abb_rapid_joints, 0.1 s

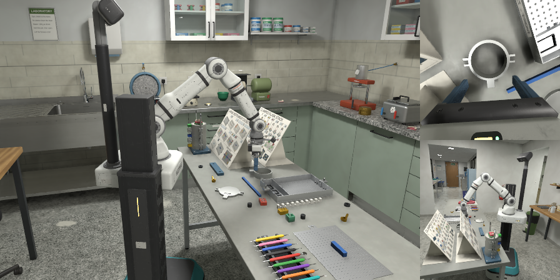R joints 68 45 103 0 32 24, 265 -500 65, 0 0 -100, -100 2 0, 100. Torso joints 558. Base. Camera -1371 -449 713, 95 11 -30, 12 -99 0
MoveAbsJ [67.7,45.4,102.6,-0.2,31.8,23.5], vmax, fine, tool0;
g_MoveTo 100.3;
Set_torso [557.5];
Set_base [0.0,0.0,0.0];

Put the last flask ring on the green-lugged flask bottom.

MoveAbsJ [67.1,45.8,105.5,-0.2,28.4,24.1], vmax, fine, tool0;
g_MoveTo 60.3;
Set_base [0.1,-0.1,0.0];
